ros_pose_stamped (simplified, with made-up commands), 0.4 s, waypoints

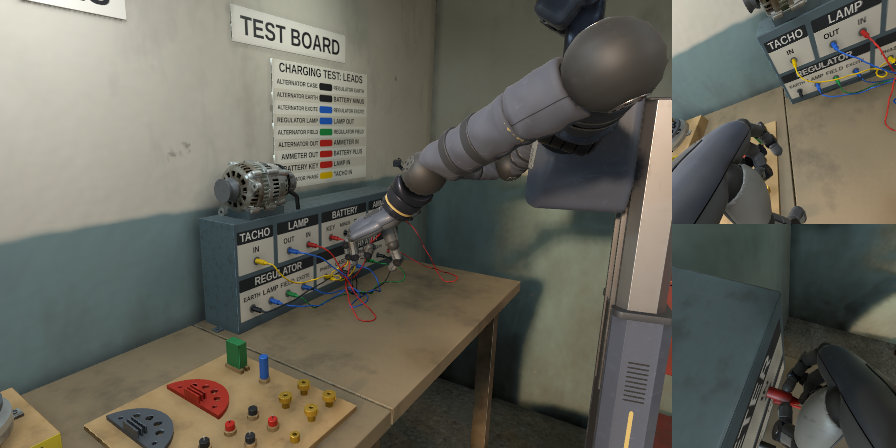R 564 -420 172, 56 24 -80, -24 -87 -43, 3, tips 15 35 105, 18 62 109, 7 45 63, -10 43 55, -22 42 51. L 398 331 239, 0 -21 -98, -100 -1 0, 42, tips 15 -8 118, 15 -85 118, 6 -44 75, -10 -40 66, -21 -39 59. Base. Camera 145 1113 496, 38 -90 -21, -92 -39 0
right_pose: {position: {x: 0.5637, y: -0.4199, z: 0.1717}, orientation: {x: -0.930, y: 0.181, z: -0.264, w: 0.180}}
right_gripper: {position: 0.0034}
right_thumb: {thumb_x: 0.0150, thumb_y: 0.0351, thumb_z: 0.1054}
right_index: {index_x: 0.0179, index_y: 0.0622, index_z: 0.1088}
right_middle: {middle_x: 0.0067, middle_y: 0.0447, middle_z: 0.0631}
right_ring: {ring_x: -0.0100, ring_y: 0.0427, ring_z: 0.0554}
right_little: {little_x: -0.0219, little_y: 0.0415, little_z: 0.0506}
left_pose: {position: {x: 0.3984, y: 0.3314, z: 0.2385}, orientation: {x: 0.705, y: -0.701, z: 0.075, w: 0.073}}
left_gripper: {position: 0.0415}
left_thumb: {thumb_x: 0.0146, thumb_y: -0.0080, thumb_z: 0.1178}
left_index: {index_x: 0.0153, index_y: -0.0854, index_z: 0.1182}
left_middle: {middle_x: 0.0065, middle_y: -0.0438, middle_z: 0.0746}
left_ring: {ring_x: -0.0100, ring_y: -0.0403, ring_z: 0.0658}
left_little: {little_x: -0.0212, little_y: -0.0392, little_z: 0.0594}
base: {forward: 0.0000, left: 0.0000, turn_left: 0.000}

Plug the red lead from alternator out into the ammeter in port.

right_pose: {position: {x: 0.5368, y: -0.4195, z: 0.2005}, orientation: {x: -0.951, y: 0.094, z: -0.232, w: 0.181}}
right_gripper: {position: 0.0208}
right_thumb: {thumb_x: 0.0162, thumb_y: 0.0196, thumb_z: 0.1067}
right_index: {index_x: 0.0169, index_y: 0.0741, index_z: 0.1079}
right_middle: {middle_x: 0.0067, middle_y: 0.0443, middle_z: 0.0704}
right_ring: {ring_x: -0.0099, ring_y: 0.0403, ring_z: 0.0634}
right_little: {little_x: -0.0210, little_y: 0.0392, little_z: 0.0566}
left_pose: {position: {x: 0.3984, y: 0.3316, z: 0.2384}, orientation: {x: 0.705, y: -0.701, z: 0.075, w: 0.073}}
left_gripper: {position: 0.0411}
left_thumb: {thumb_x: 0.0147, thumb_y: -0.0080, thumb_z: 0.1178}
left_index: {index_x: 0.0151, index_y: -0.0856, index_z: 0.1178}
left_middle: {middle_x: 0.0065, middle_y: -0.0439, middle_z: 0.0742}
left_ring: {ring_x: -0.0101, ring_y: -0.0406, ring_z: 0.0658}
left_little: {little_x: -0.0209, little_y: -0.0391, little_z: 0.0594}
base: {forward: -0.0002, left: 0.0000, turn_left: -0.001}
